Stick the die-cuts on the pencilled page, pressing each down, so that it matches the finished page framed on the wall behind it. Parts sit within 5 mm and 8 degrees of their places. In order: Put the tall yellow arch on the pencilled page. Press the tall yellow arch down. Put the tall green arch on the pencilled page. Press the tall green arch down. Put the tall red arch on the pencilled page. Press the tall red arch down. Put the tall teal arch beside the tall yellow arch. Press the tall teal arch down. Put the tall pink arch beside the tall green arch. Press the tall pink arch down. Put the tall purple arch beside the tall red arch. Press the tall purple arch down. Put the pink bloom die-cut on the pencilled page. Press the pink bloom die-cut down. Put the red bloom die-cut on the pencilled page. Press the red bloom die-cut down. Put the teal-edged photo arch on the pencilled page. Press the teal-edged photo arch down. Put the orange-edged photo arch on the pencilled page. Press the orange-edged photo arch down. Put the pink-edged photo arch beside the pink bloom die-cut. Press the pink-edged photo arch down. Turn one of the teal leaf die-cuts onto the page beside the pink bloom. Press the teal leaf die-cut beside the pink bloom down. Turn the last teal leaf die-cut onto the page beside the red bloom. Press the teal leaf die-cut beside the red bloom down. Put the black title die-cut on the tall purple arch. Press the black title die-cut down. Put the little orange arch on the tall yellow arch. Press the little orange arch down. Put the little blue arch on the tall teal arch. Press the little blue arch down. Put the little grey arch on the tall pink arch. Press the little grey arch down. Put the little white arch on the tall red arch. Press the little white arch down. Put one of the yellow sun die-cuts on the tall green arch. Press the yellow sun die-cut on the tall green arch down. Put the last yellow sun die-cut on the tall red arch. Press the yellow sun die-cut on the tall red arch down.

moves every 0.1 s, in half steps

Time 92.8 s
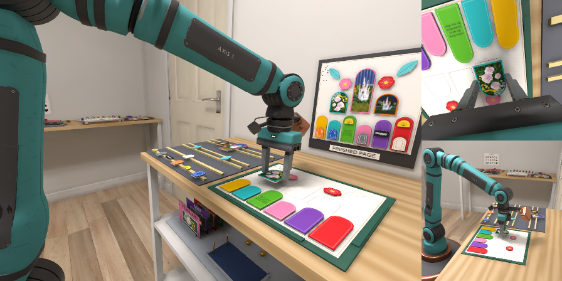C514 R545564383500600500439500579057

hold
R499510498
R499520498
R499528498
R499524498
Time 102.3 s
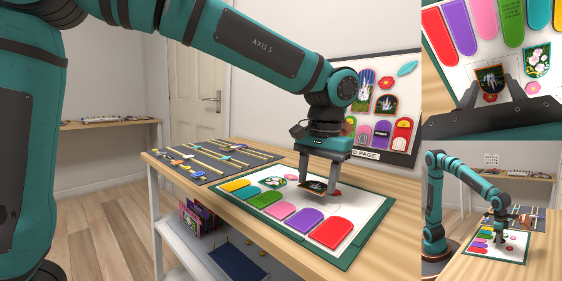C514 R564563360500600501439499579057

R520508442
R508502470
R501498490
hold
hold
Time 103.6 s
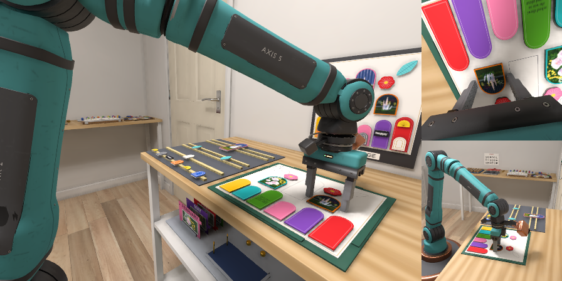C514 R567569355499600500440500580064

R499496498
R497494499
R497486499
R497480499
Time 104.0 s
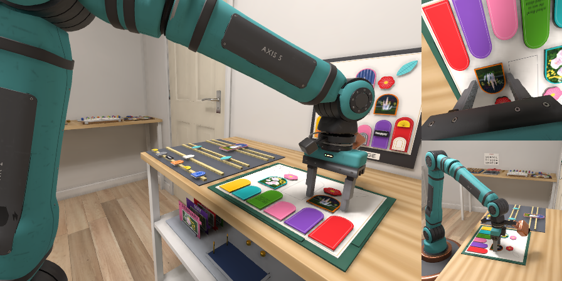C514 R567568355499600500440500580064

R499480498
R499486498502500499468
hold
R497498499
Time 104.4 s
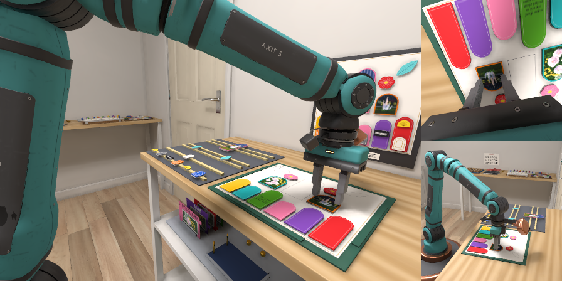C514 R567566355500600501440499580032

R497502499
R497508499
R499510498
R499510498
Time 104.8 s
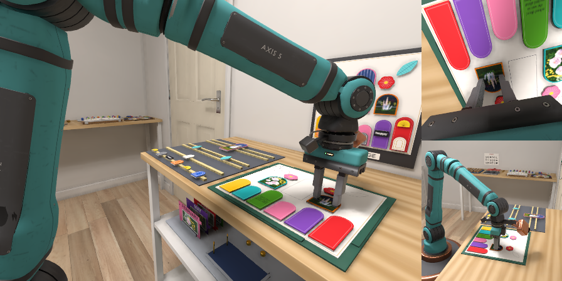C514 R567568355500600501440499580032

R499506498
hold
R497502499
hold
R497502499500500500500
hold
R497494499
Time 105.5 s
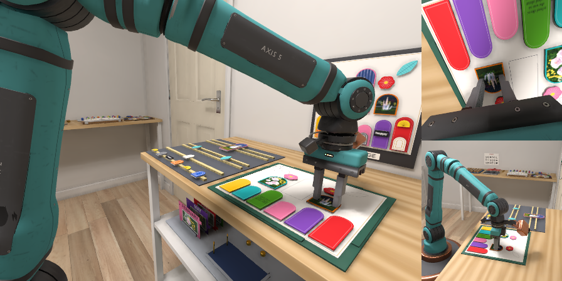C514 R567568355500600500440500580032

R497482499
R493472516
R485468541
R472472576500500500538
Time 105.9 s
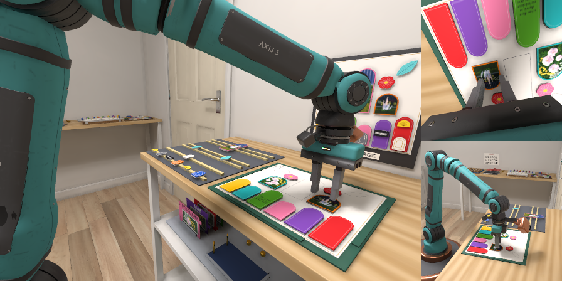C514 R566565359500600500440500580033

R463476607
R454476628
R451478639
R451480642
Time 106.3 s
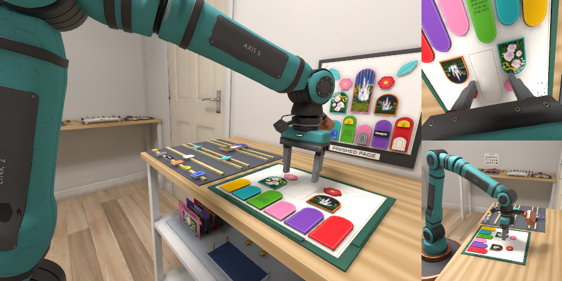C514 R560562376500600500440500580070

R451484642
R451486642
R451488642
R451490642
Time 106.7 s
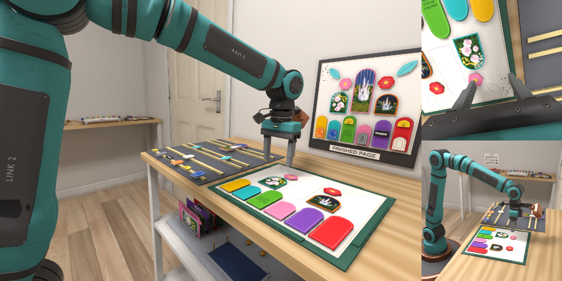C514 R552560399500600500440500580070

R451490642
R451492642502498499500
R451492642
R451496642
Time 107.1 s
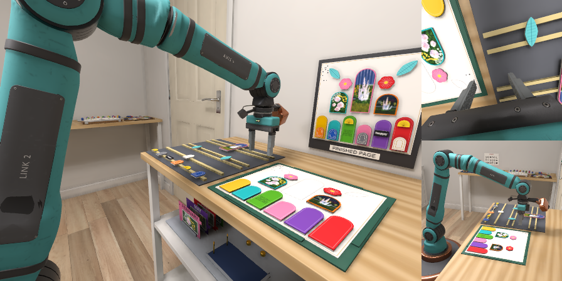C514 R543559425500600500439501579070

R452498641
R452500641
R452500641
R451502642
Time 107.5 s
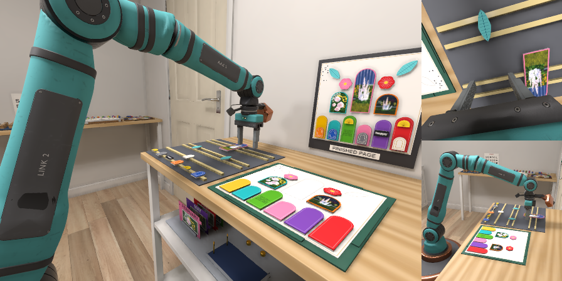C514 R536559449500600500439501579070

R451504642
R453506631
R460508611
R472506579
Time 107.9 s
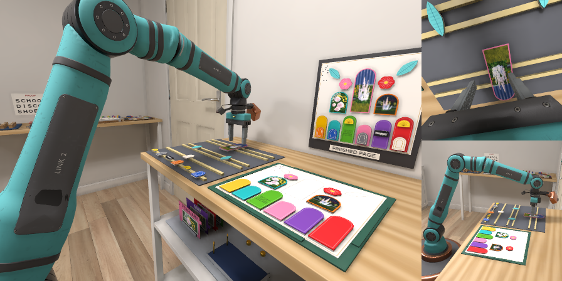C514 R529560470500600500439501579070

R484504544
hold
hold
hold
R497514499
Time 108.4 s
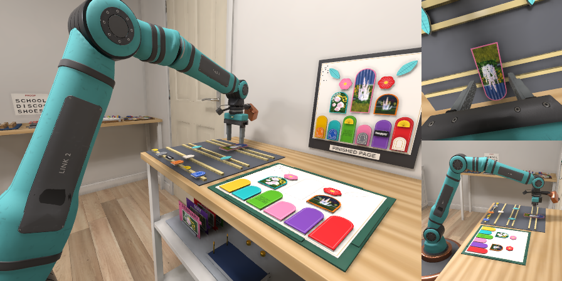C514 R528561474500600500439500579070

R497530499
R497536499
R497530499
R496516498
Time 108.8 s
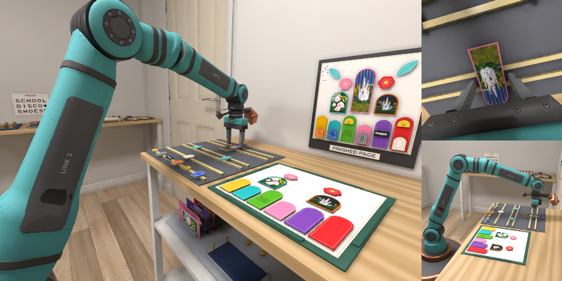C514 R528566474500600500439500579070

hold
hold
hold
R499496498500500500483
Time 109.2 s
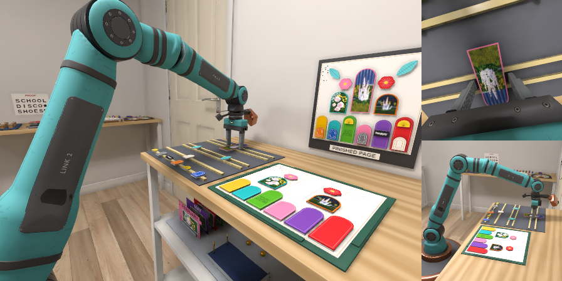C514 R527567474500600500439500579070

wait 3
R497498499500500500494
hold
hold
R497484499
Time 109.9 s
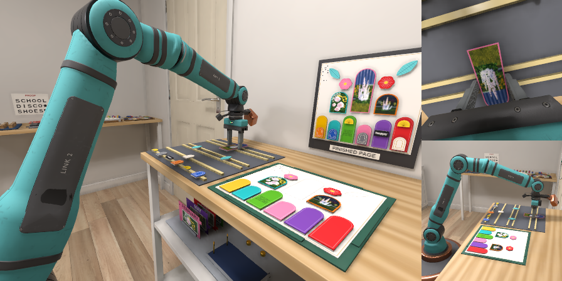C514 R528567473500600500439500579057

R500472496
R508466474
R519468445
R531474410
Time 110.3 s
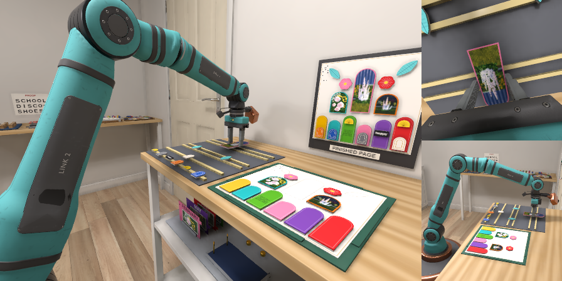C514 R529564470500600500439500579057

R539476387
R544480373
R547482369
R546486367
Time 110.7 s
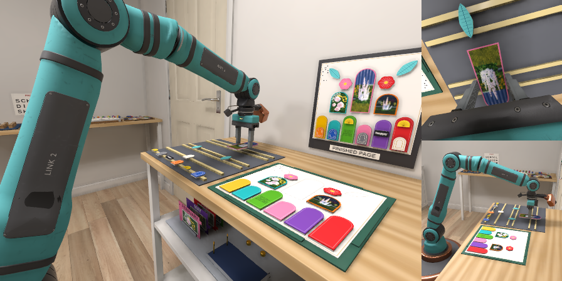C514 R536560451500600501439499579057

R546488367
R546490367
R546492367
R546494367
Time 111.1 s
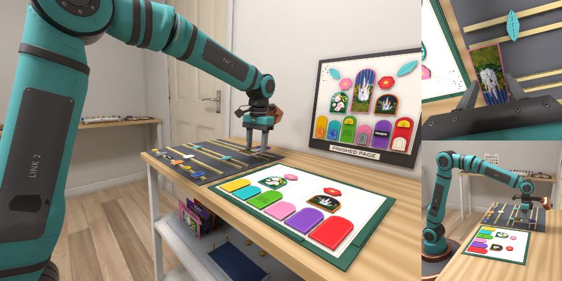C514 R544559430500600501439499579057

R546498367
R546500367
R546502367
R547506369
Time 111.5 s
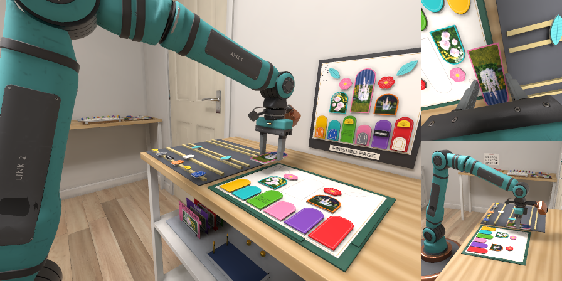C514 R552559408500600501439499579057

R547510369
R547512369
R545512370
R539514385
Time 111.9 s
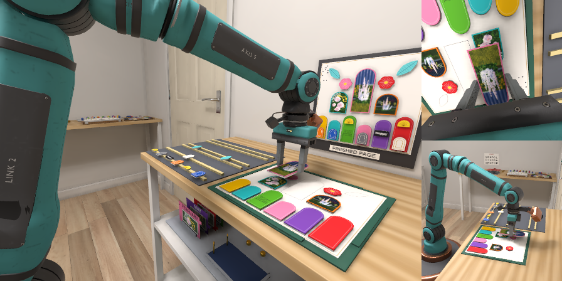C514 R560562387500600501439499579057

R532514408
R518510443
R507504473
hold
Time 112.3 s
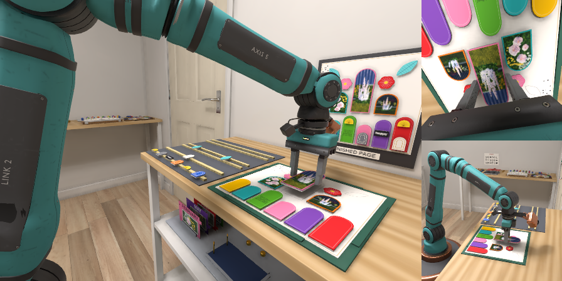C514 R564564375500600500439500579057

R499498498
hold
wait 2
R497508499500498500500
R496520498
